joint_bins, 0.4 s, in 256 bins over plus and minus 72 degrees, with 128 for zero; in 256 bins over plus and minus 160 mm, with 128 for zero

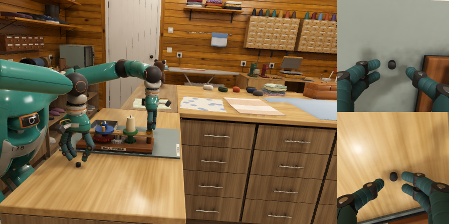R joints 141 59 -100 104 -66 78 64, 485 -95 920, -1 0 -100, -100 -9 1, 28, tips 0 -23 146, 12 22 147, -12 22 147. L joints 125 68 -85 83 -75 91 -29, 588 239 928, 0 0 -100, 33 -94 0, 42, tips 0 30 145, 12 -29 146, -12 -29 147. Torso joints 363. Base. Camera 998 -664 1298, -33 90 -28, 93 36 6

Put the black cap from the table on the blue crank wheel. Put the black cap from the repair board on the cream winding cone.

125 127 127 129 125 125 129 34 128 131 126 128 126 127 128 126 127 125 128 128 130 126 125 129 52 128 122 128 128 134 128 128 134 128 128 128 128 128
